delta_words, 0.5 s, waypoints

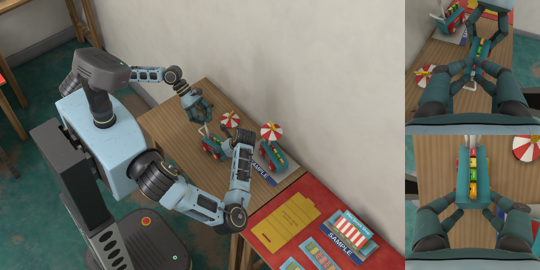R 69 1500 994, -26 90 35, 80 0 60, 49, tips 19 -31 130, 19 34 131, -19 27 131, -19 -25 130. L -7 1439 1105, 58 62 -53, -62 -9 -78, 0, tips 19 8 130, 19 -6 130, -19 -10 130, -19 10 130. Base. Camera 1578, -1 81 58, 100 2 0

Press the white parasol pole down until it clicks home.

R away 2 tipaway 0 close 15t500531489i502453478m502460479r502539479 L right 4 down 10 near 5 tipaway 0 open 1t500494498i500509496m500513495r500488496 B500500500
